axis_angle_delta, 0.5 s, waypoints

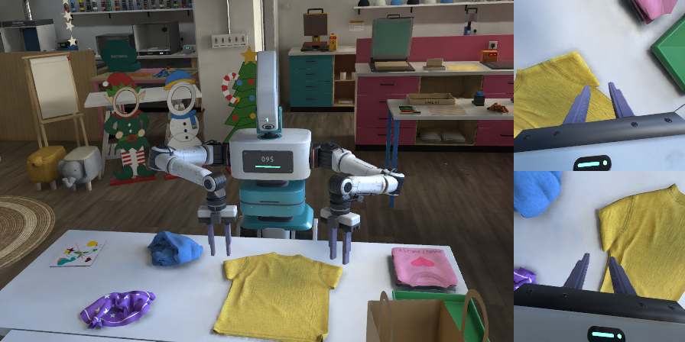R 504 -122 874, 7 3 -100, -5 100 2, 44. L 505 288 873, 7 1 -100, 62 78 5, 42. Base. Camera 1919 276 1725, -92 -17 -35, -16 99 -4

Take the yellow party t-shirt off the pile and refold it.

right position: -5.1 -0.3 -5.1; rotation: -0.06 0.22 0.97 17.7
left position: -5.1 0.2 -5.1; rotation: -0.10 0.18 0.98 25.6
base: 0.0 0.0 0.0
